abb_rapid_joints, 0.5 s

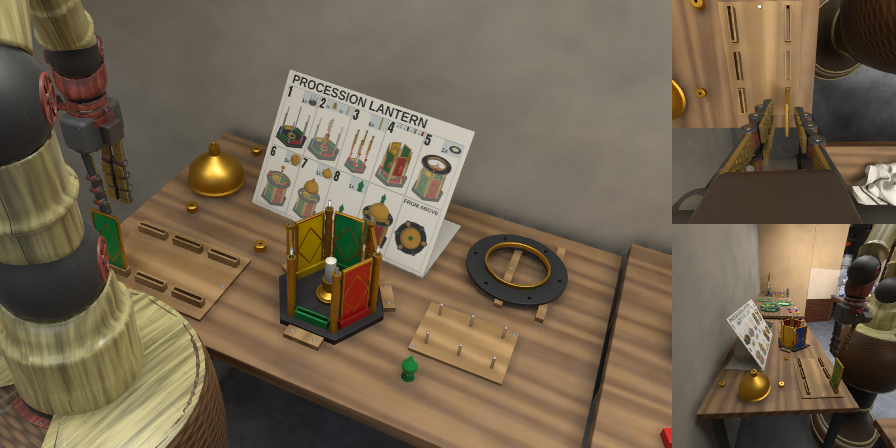R joints -46 -7 37 116 -3 35 126, 306 275 191, 1 -3 -100, -98 -20 0, 28. Torso joints 244. Base. Camera -234 -559 929, 64 42 -65, 58 -81 4
MoveAbsJ [-45.8,-6.6,37.0,115.6,-2.5,34.5,126.1], vmax, fine, tool0;
g_MoveTo 28.0;
Set_torso [244.0];
Set_base [0.0,0.0,0.0];

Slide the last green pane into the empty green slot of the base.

MoveAbsJ [-48.3,-5.1,37.4,114.2,-1.1,33.8,129.1], vmax, fine, tool0;
Set_base [0.0,0.1,0.0];
